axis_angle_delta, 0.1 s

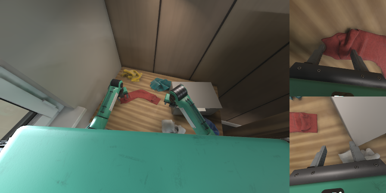R 459 -169 952, 17 -3 -98, -29 -96 -2, 60. L 567 224 831, 2 -4 -100, 44 -89 5, 71. Base. Head 3 58. Camera 123 3 1592, 53 3 -85, 5 -100 0

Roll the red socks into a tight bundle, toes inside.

right position: -3.6 -2.6 0.4; rotation: -0.22 -0.48 0.85 4.1
left position: 0.1 0.0 -0.7; rotation: -0.05 -0.99 -0.13 0.1
base: 0.0 0.0 0.0
head: -0.1 0.0
